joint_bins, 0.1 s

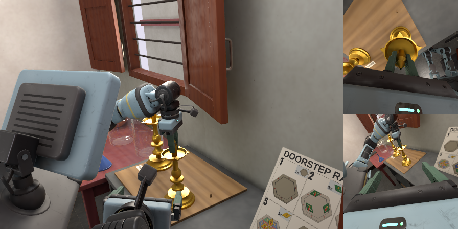R joints 102 36 -24 130 -83 68 17, 405 -57 361, 20 94 -27, 96 -24 -11, 110. L joints 151 61 -93 92 -76 110 5, 505 398 237, 0 0 -100, -47 -88 0, 24. Torso joints 297. Base. Camera 420 -587 718, 9 94 -34, 99 -12 -9

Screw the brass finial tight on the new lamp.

129 128 128 128 128 128 128 255 128 128 128 128 128 128 94 33 127 128 128 128
